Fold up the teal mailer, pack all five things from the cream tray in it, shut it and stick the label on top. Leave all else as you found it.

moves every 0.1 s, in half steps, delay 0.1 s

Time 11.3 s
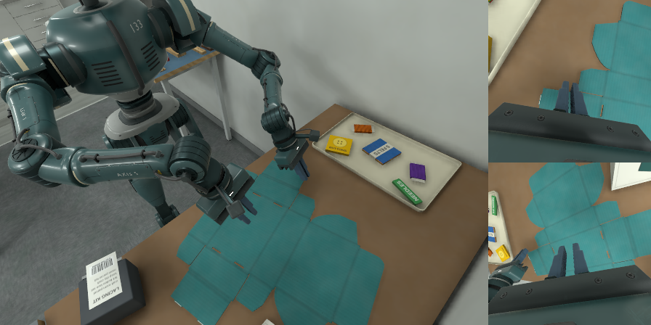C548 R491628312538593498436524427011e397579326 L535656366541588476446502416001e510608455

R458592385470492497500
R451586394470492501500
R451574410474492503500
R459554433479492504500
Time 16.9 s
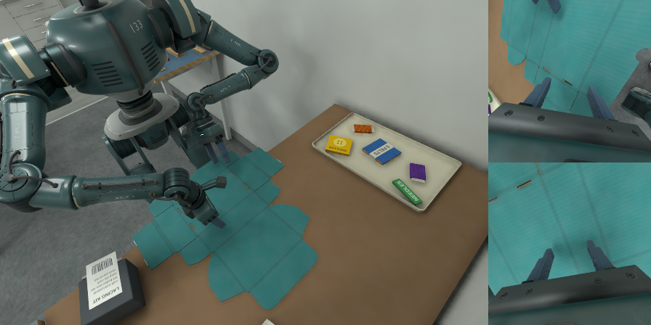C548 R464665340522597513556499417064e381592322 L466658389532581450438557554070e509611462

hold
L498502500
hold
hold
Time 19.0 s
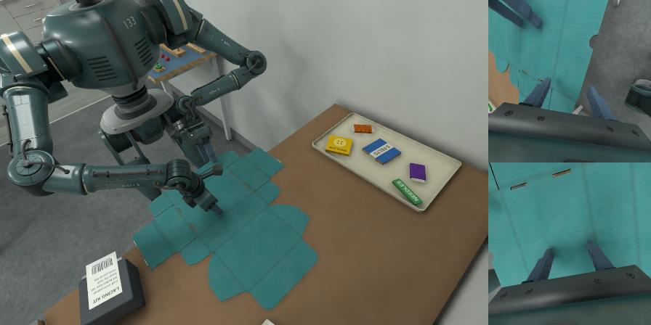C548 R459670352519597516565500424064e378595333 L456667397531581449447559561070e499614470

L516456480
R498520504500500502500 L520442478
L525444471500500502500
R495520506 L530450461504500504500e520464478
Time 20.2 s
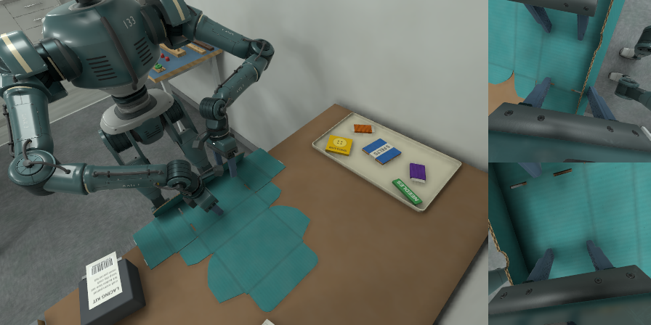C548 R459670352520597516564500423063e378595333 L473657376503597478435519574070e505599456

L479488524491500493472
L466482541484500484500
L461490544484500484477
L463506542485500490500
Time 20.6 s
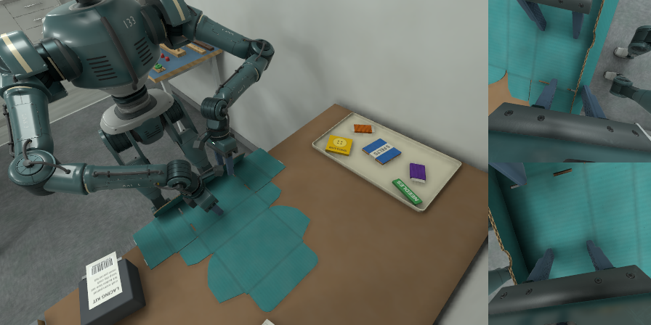C548 R459670352520597516564500423063e378595333 L471656380504597477436520574042e506600458

L466522541484502496488
L475538529486504502500
L484544518487504507478
L493530509
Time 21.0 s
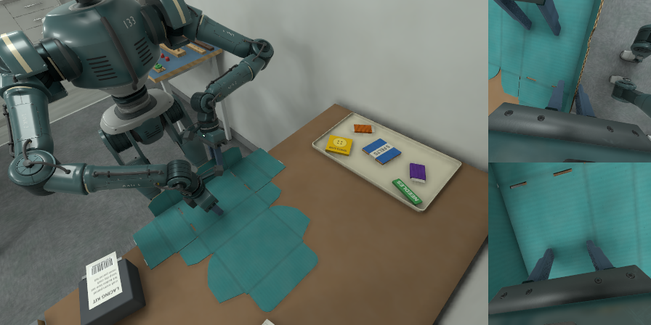C548 R459670352520597516564500423063e378595333 L464660388507594466437531572022e505604467

L498512504498502504500
hold
hold
hold
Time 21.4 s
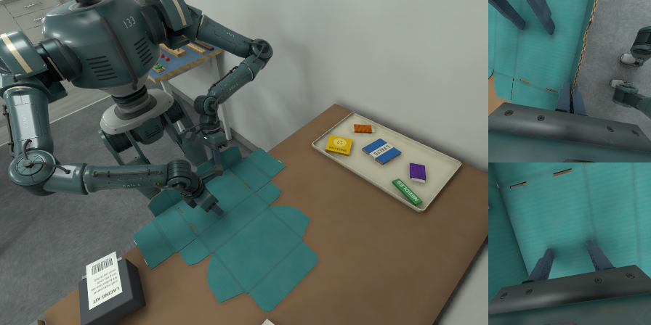C548 R459670352520597516564500423063e378595333 L463663389505592462438533572003e505605470

R495490506 L498502502500500502500
R493458505 L500500500500500500500
R494416499498502498500
R480396496496502498500e469442471
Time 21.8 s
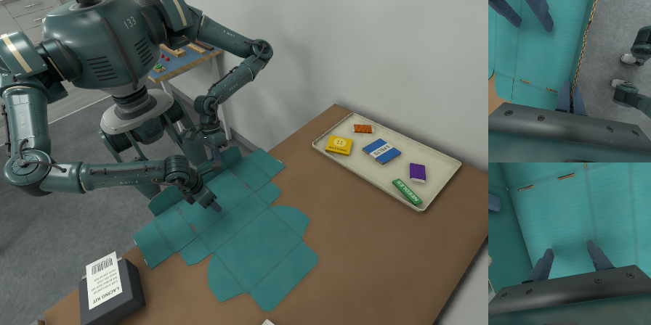C548 R458664352519597516564500423064e377593332 L463663389505592462439533572002e505605470

R440418496491502493500
R402452496485502488492
R380480497481500486500
R373492499479500488500
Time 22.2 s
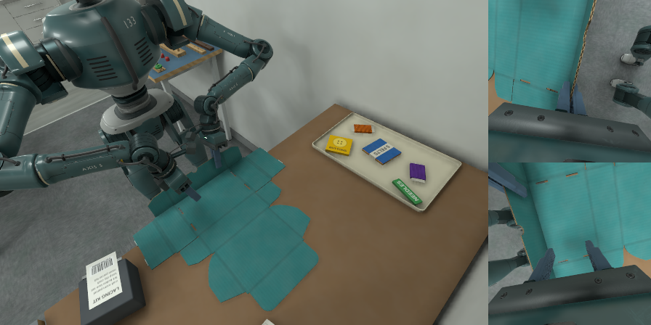C548 R444649352526596507563489423056e363584326 L463663389505592462438533572002e505605470

R371498498479500488500
R380504495481500486500
R423534488487500491500
R472562481492500497500
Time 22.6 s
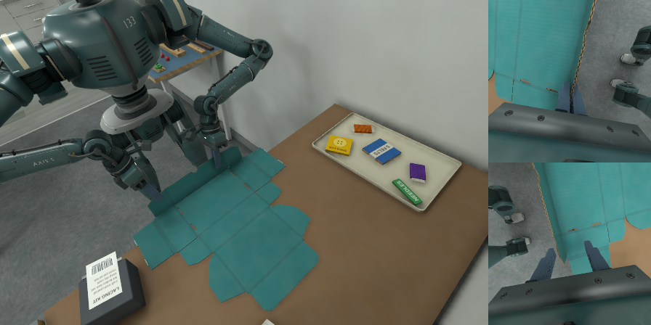C548 R418649351535593493560471426056e334582325 L463663389505592462438533572002e505605470

R509558469498500500500
R530532461e525502495
R542506462
R551490471
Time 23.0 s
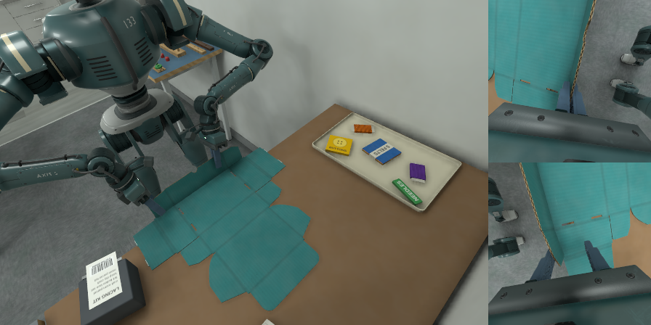C548 R421658344536593491560470426056e333585327 L463663389505592462438533571002e505605470

R558486486
R560488500
R556492518
R551498534
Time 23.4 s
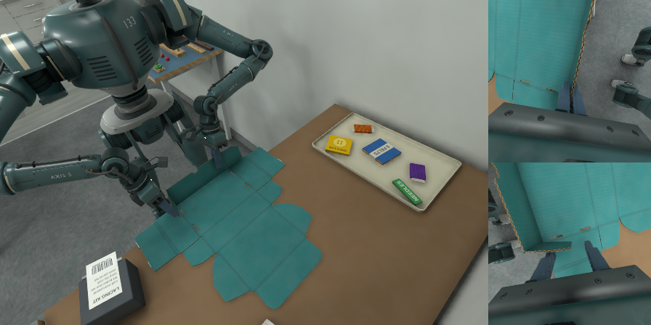C548 R433656342536593491560470426056e343584325 L463663389506592462438533571002e505605470

R537504546
R525508553
R508510553
R497506544
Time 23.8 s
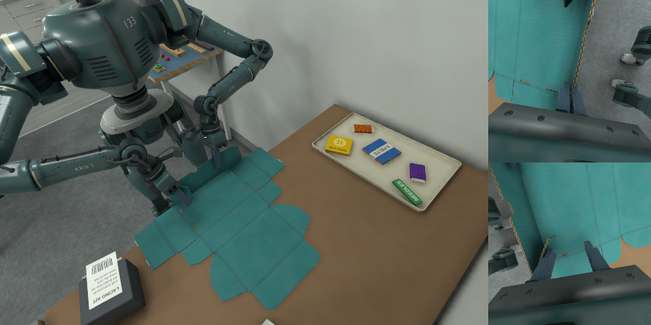C548 R440657352536593491560470426056e354588326 L463663389505592462438533571002e505605470

R492472523
R489436507e491464489
R488414485506510501500e479448486
R487414468514524501506
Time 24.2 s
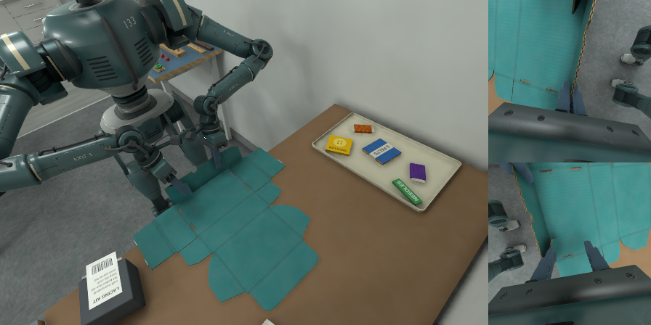C548 R438648356536593491560470426056e355586325 L463663389505592462439533572002e505605470

R495442449522540502500
R501474434528552503509
R504492428530556501500
R504494426532558501504
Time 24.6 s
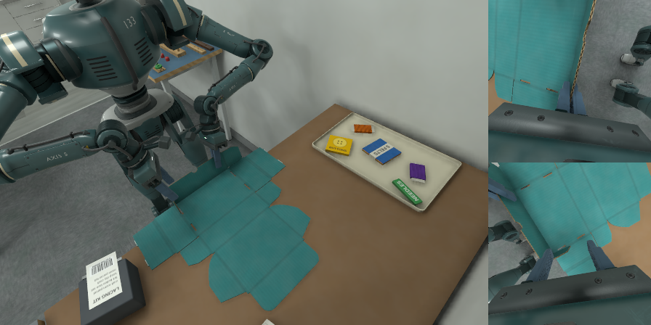C548 R437638344533594496533485407066e349580324 L463663389505592462438533572002e505605470

R505496430532556501500 L500492500
R505500432532556501504 L500480500
R505510436534554502500 L500470500
R506518440536554502500 L500466500e509482495
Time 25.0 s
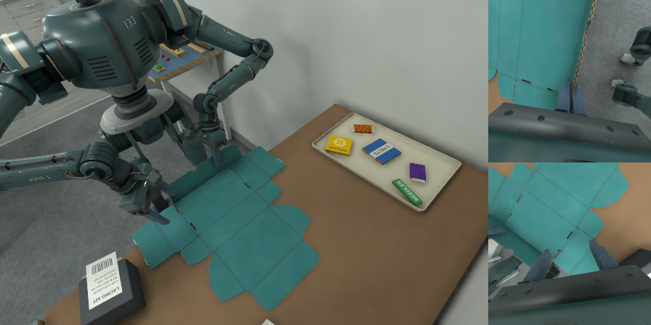C548 R438637330533594505491509401074e345581324 L463660389505592462438533572002e505604470

R510528447538552500500 L500464500e509480493
R509536451538550500507 L500462500
R509540455538550500500e510522505 L500468500
R511546457540550498500e513524505 L500474500
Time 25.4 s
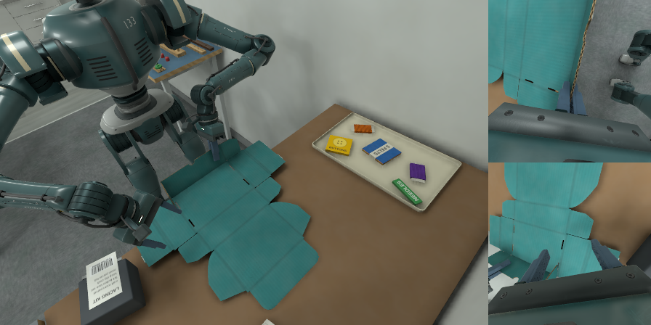C548 R439644318537591519456535418081e346585325 L463653389505592462438533571002e507600469

R514560465538544498500e521538510 L500482500
R517572476532536497500e527548515 L500484498
R524574499521520496500e533544516
R529562515506508497500
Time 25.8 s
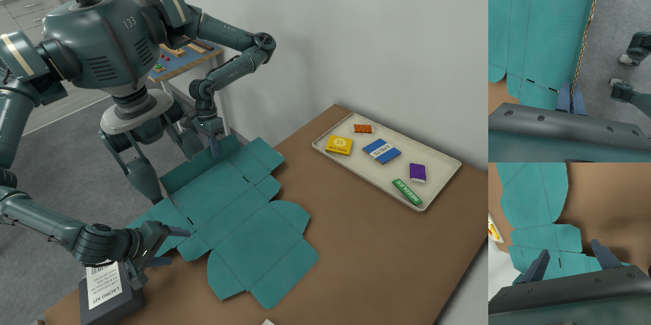C548 R442657312546584530436555446081e351593327 L463649389505592462438533571002e508599468

R533530528494502503500
R535498530487500513500 L500504502
R535472528484500516500 L498518502
R531466527482500520500 L500536500
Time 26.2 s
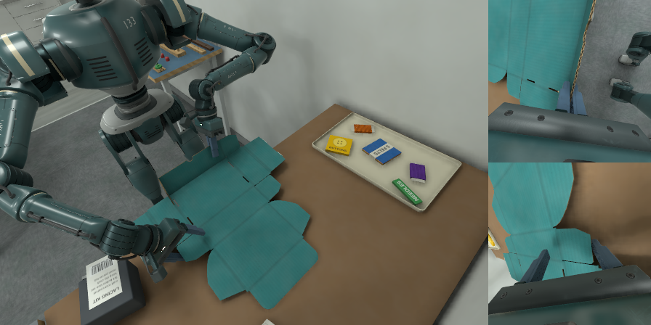C548 R449662317542587525432549445081e357596328 L463649389505592462438533571002e508599468

R537472534480500522500 L498550496
R540486538479500524500 L496556496
R542498537479500524500 L498546500
R543508535482500522500 L498532502
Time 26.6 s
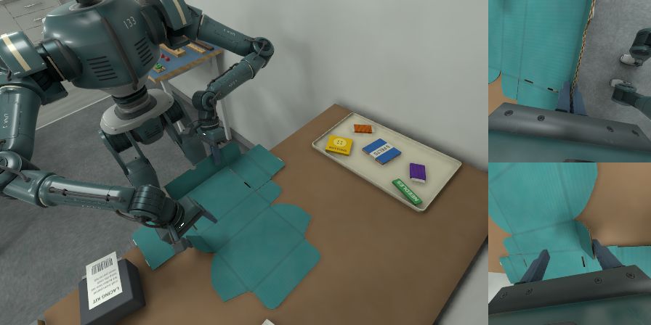C548 R457657324527596512425529440081e368589328 L463660389505592462438533571002e506603469

R541516534484500518500 L498518502
R539524534486498515500
R535532530489498513500
R529538525489500513500e560508541
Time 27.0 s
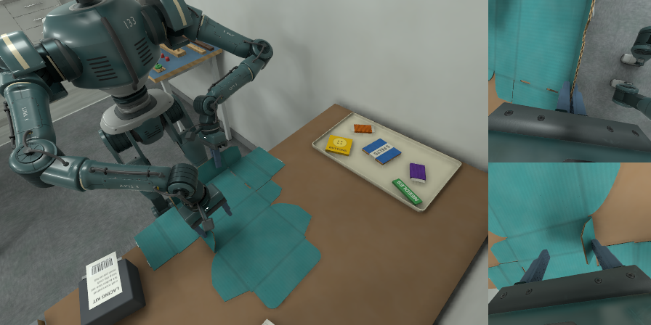C548 R466661331514599501423511437081e384588334 L463663389506592462438533571002e505605470

R522542518489500511500e554506538
R515538512491500511500e542512537
R508522505493500507500
R504508502498500502500
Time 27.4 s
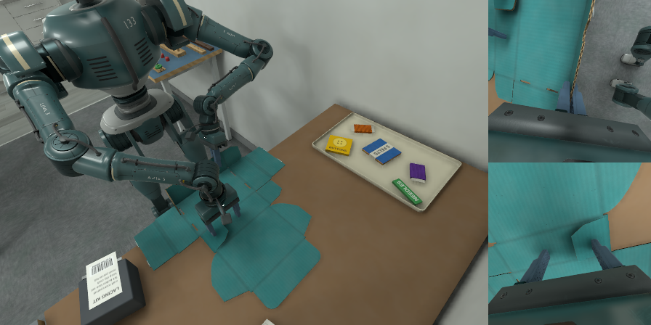C548 R470669334504600493423499437081e396590342 L463663389505592462438533571002e505605470

hold
hold
R500470504500498498496
R497438510500494498489 L500500498
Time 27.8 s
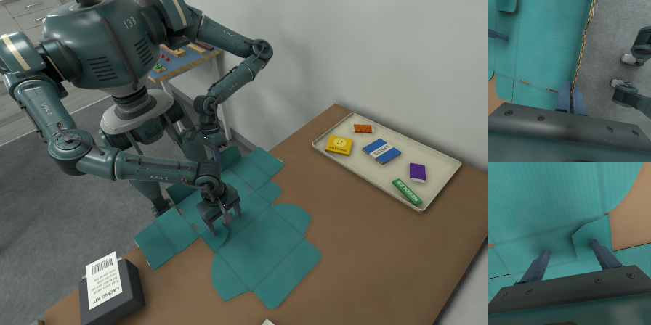C548 R470669334504600493423499437080e397591343 L463663389505592462438533571002e505605470

R490420521496482498500
R480424536494468495495
R475446548491454493500e461462466
R470474553489446491496e463474472
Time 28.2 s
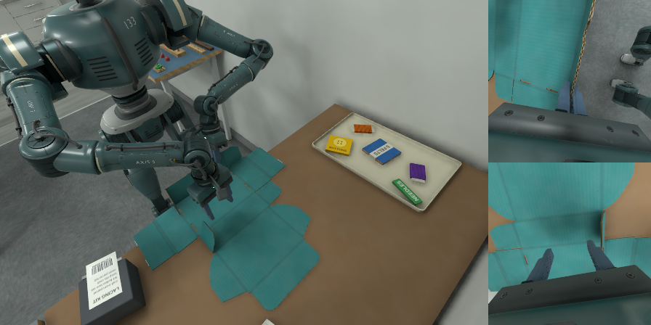C548 R467652341510599490438498421065e390581335 L463663389505592462438533571002e505605470

R470492557487442491500e468484479
R470494555489442491496
R470494557489442491500
R470494557487444491495
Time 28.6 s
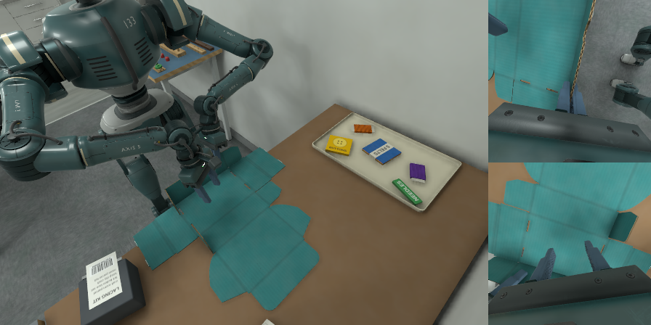C548 R462650352521597487472494404057e384579332 L463663389505592462438533571002e505604470

R470494559487444491500
R470492557489444491496
R470492559489442491500e487484493
R469494561487442491496
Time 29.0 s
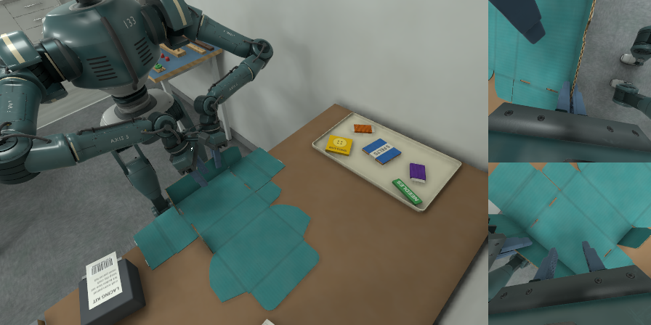C548 R455648365533594490513485402048e379577329 L463663389505592462438533571002e505604470

R469494561487442491500
R470498559489444491493
R475516550489448491500
R484540537491454491492
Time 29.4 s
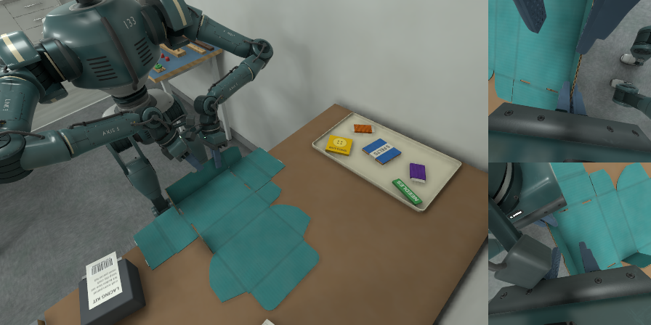C548 R449648378543590497550473418037e377575328 L463663389505592462438533571002e505604470

R499564514494474495500
R511576491498492498495e507536509
R514562485e507530509
R509538489500500500476 L500502500500500500519
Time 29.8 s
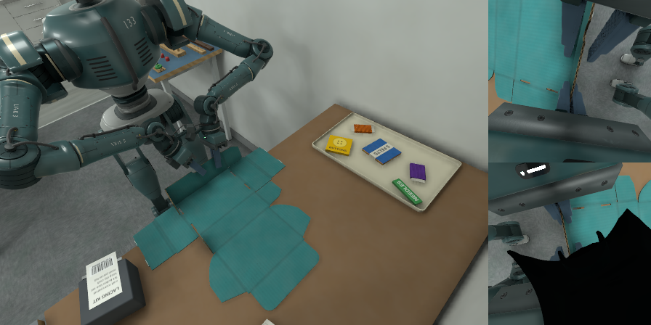C548 R450661379546589501562469428024e377581329 L463663389505592462438533572002e505604470

R502518496
hold
hold
hold
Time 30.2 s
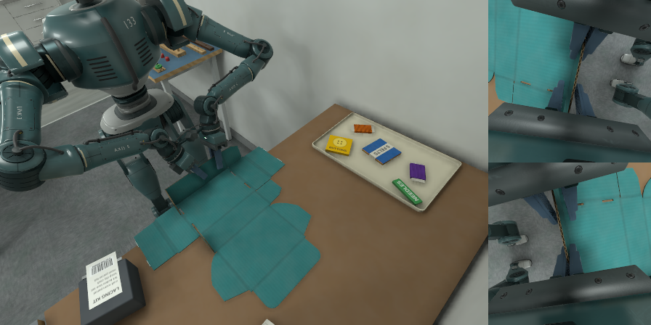C548 R450665378546589501562468428003e378584330 L463663389505592462438533571021e505605470

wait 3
L525494515500500500511
L549490529500498502525
L565486535
L567484531502498502525
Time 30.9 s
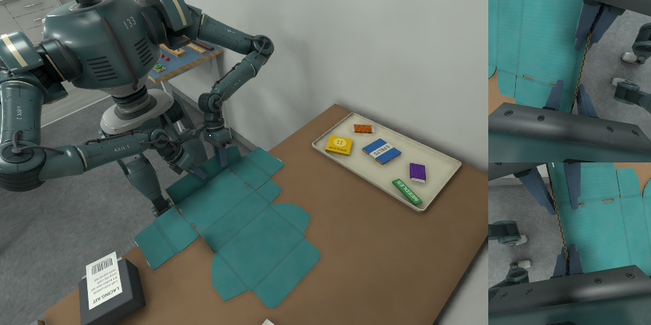C548 R450665378546589501562468429003e378584330 L468662392505592462438533571031e507602475

L567480515
L559478494500498500500
L541478470
R500502500 L525480454
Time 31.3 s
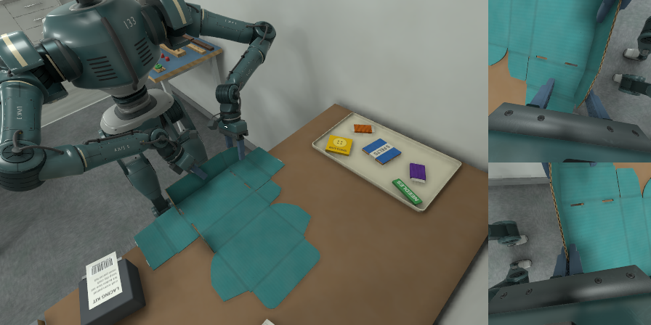C548 R450665378546589500562468428003e378584330 L481658395504593462437531571057e509595484

L504484444e504500448
L488490442
L471496449
L458500459
